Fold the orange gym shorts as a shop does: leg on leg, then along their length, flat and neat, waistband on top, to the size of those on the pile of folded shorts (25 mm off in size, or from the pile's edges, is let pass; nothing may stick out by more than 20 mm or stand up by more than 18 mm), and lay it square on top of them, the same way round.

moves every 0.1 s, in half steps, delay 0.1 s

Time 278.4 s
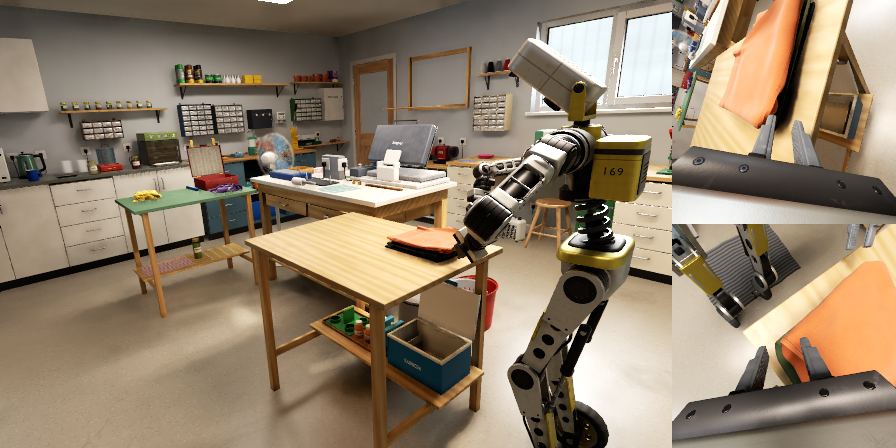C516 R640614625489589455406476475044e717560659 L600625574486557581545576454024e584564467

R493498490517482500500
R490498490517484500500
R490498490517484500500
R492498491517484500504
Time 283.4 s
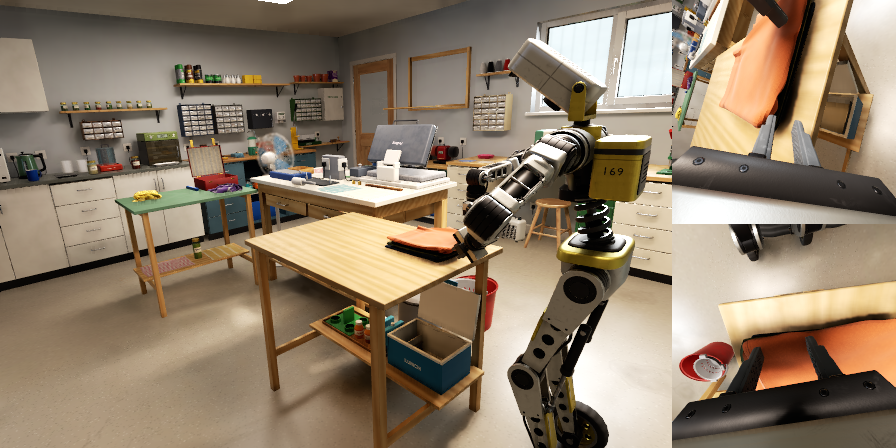C516 R627621611500600500430500429059e686560652 L600625574486557581545576454024e584564467

R495500491
hold
hold
hold
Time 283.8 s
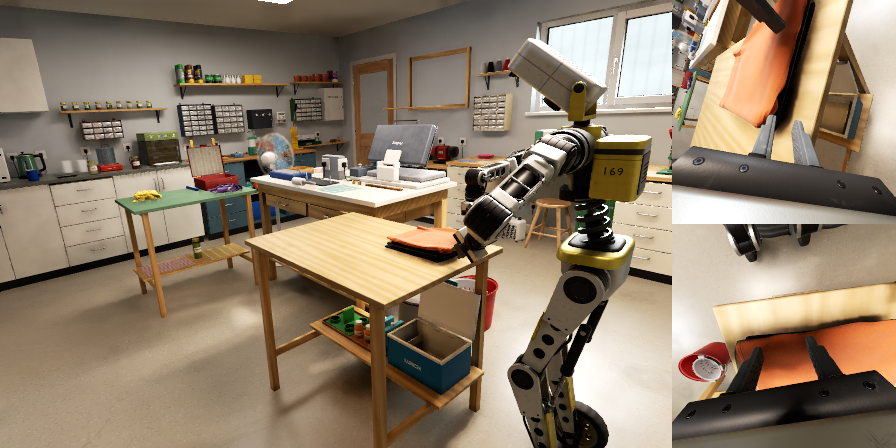C516 R626620610500600500430500429059e685560651 L600625574486557581545576454024e584564467

R499510501
R496522501501502501500
R497526500
R500526500
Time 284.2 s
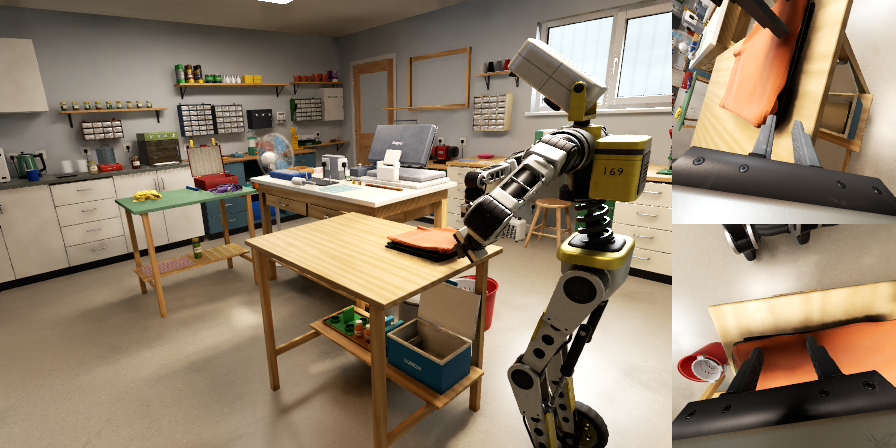C516 R626624610500600500429500430059e685562650 L600625574486557581545576454024e584564467

R500522500
R499516499
R500512500
R500512500
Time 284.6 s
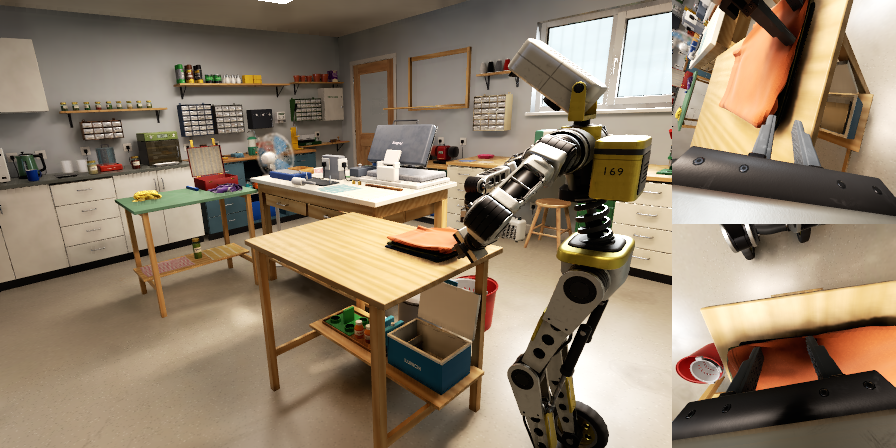C516 R625628610500600500429500430059e685564650 L600625574486557581545576454024e584564467

R500510500
R501508499
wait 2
R500508500
hold
R501500499
R501492499
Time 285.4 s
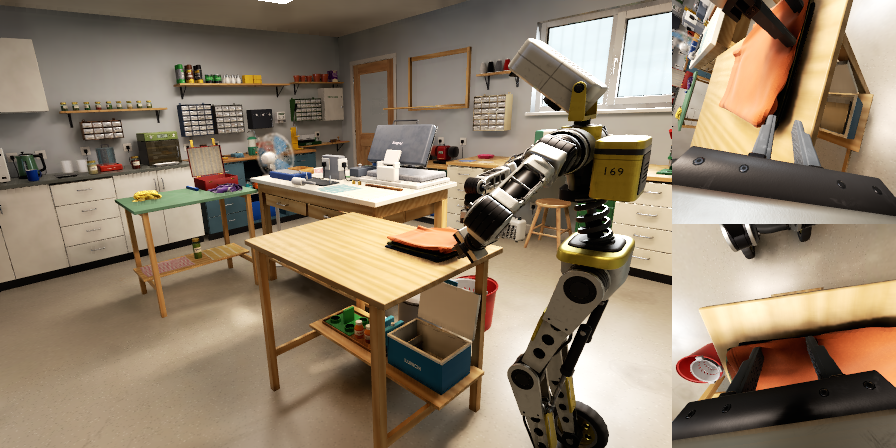C516 R625628610500600501429500430059e685564650 L600625574486557581545577454024e584564467

R500482500
R500474500499500501497
R497474503501500501496
R494480506501500501497
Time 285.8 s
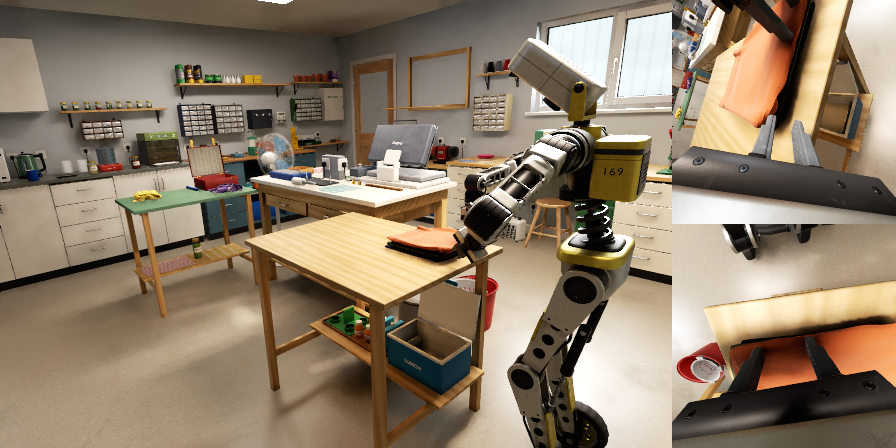C516 R625624610499600500429500430055e685561651 L600625574486557581545576454024e584564467

R493478507503500503500
R490474513504500504495
R486474517506502503500
R481478521507502504494
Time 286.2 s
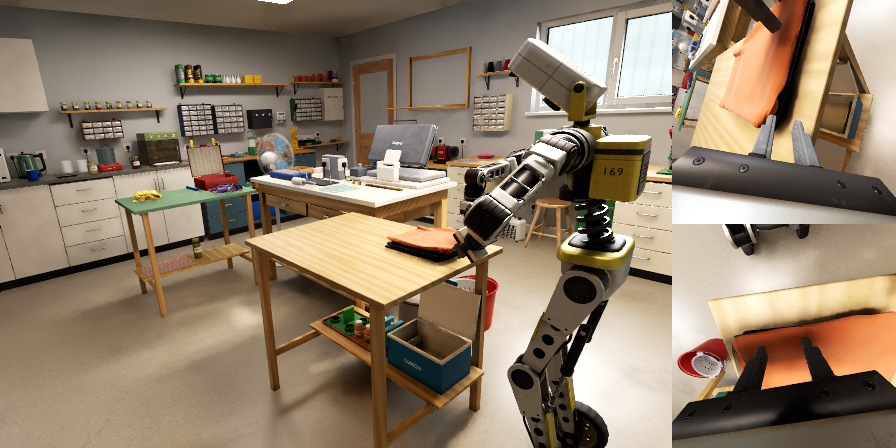C516 R623619612497600503429500430048e684558651 L600625574486557581545576454024e584564467

R477482525507500507500
R477484528507500507494
R474488531508502506500
R472490532508502506494
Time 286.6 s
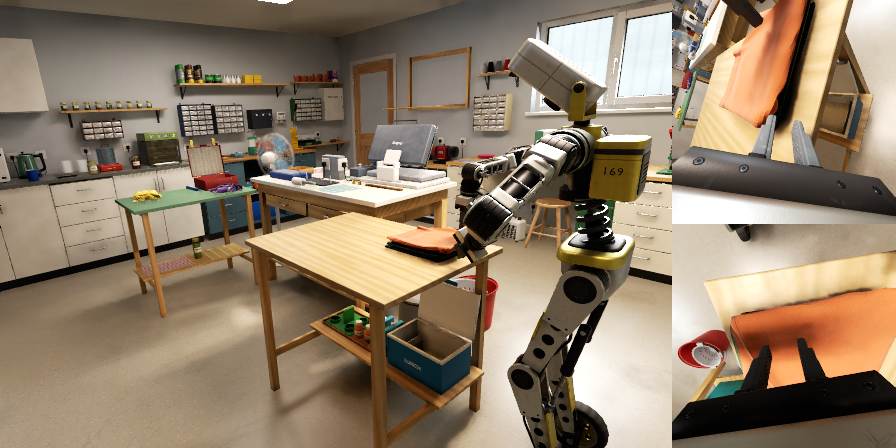C516 R619615618492599508428501430036e683556652 L600625574486557581545576454024e584564467

R471490533507502507500
R470492535507500507494
R468494536508500506500
R468494536508502506495
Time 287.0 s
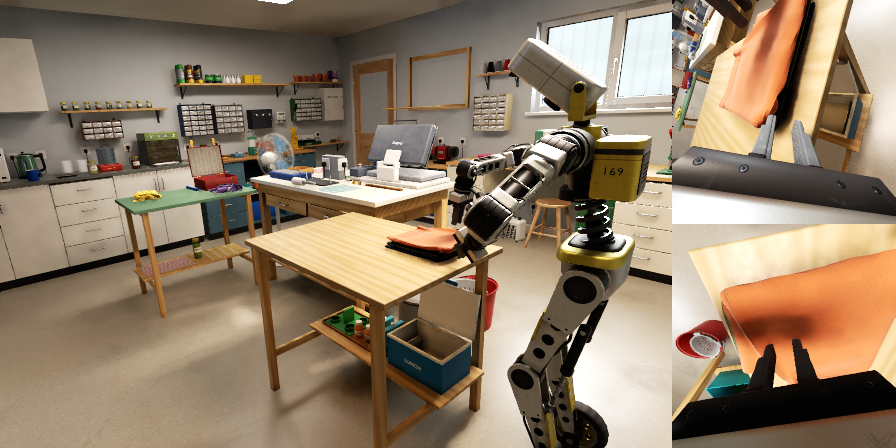C516 R612613626488598514428501431024e682554652 L600625574486557581545576454024e584564467

R468494536507502507500
R470496538507500507495
R470498538506500506500
R470500535506502506496
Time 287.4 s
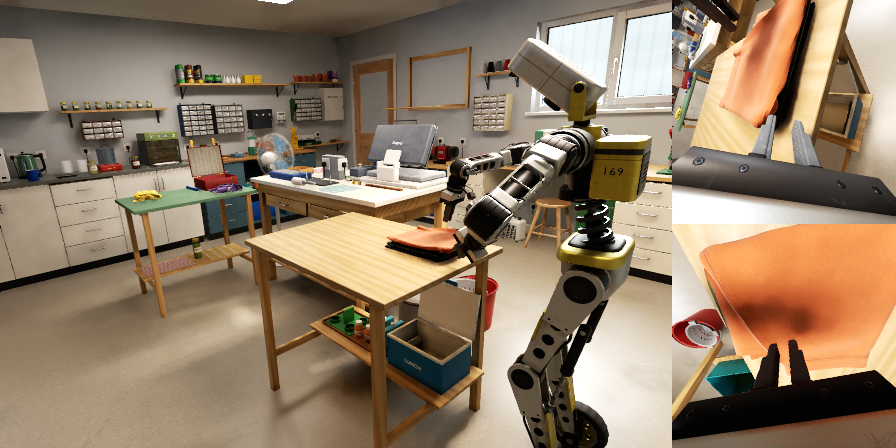C516 R605612634483597520427501432014e680552651 L600625574486557581545576454024e584564467

R470500535507502504500
R470502535507500504500
R470504535506500506500
R470506535506500506496
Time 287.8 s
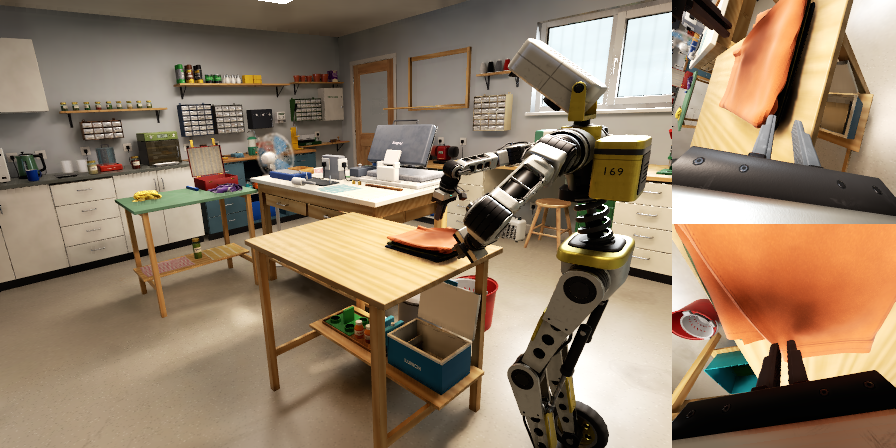C516 R598612642480595524426502432010e677552649 L600625574486557581545576454024e584564467

R471508536507502504500
R472510535506502506495
R475510529506500506500
R480510525
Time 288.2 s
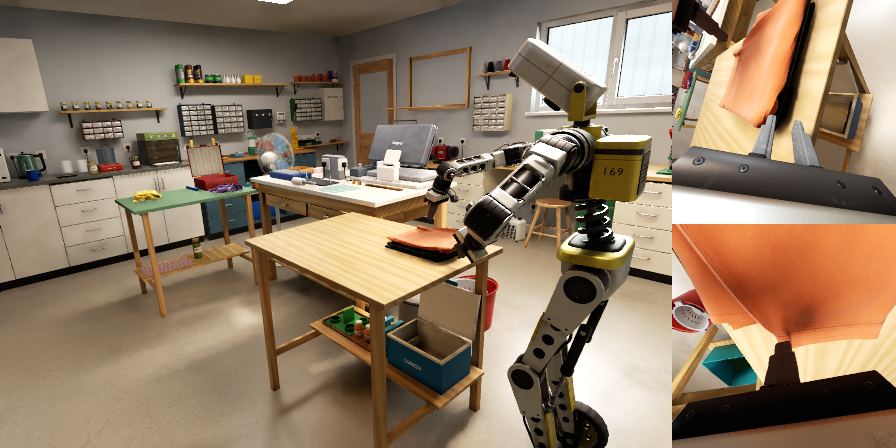C516 R592614649477593528426502433000e674553647 L600625574486557581545576454024e584564467

R484506518503500503500
R488504514
R494502508501500501500
R499502501
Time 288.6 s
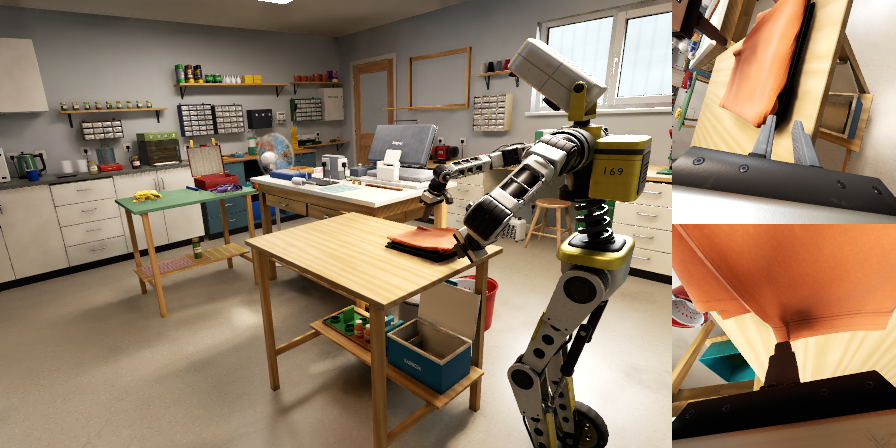C516 R588615653475592530426502433000e673553646 L600625574486557581545576454024e584564467

hold
hold
R499500501499500499500
R497500503496500496500
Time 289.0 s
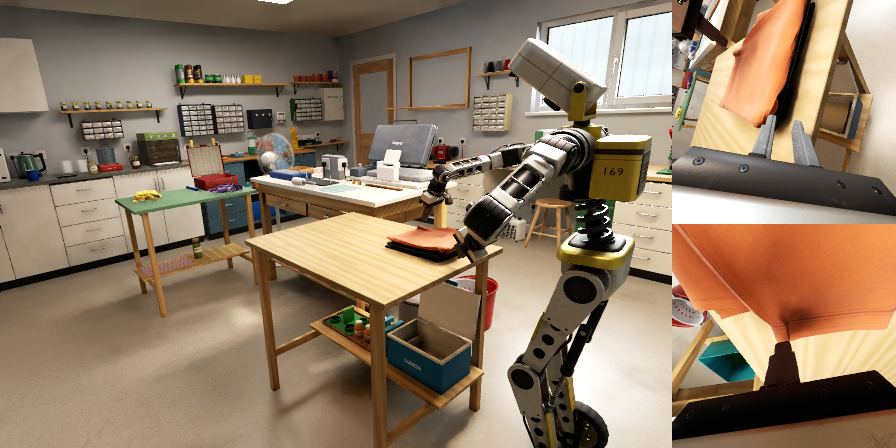C516 R588616653475592530426502433000e672553646 L600625574486557581545576454024e584564467

R496500504493500496500
R496504507492500494500
R496508510490500490500
R494510508489500488500
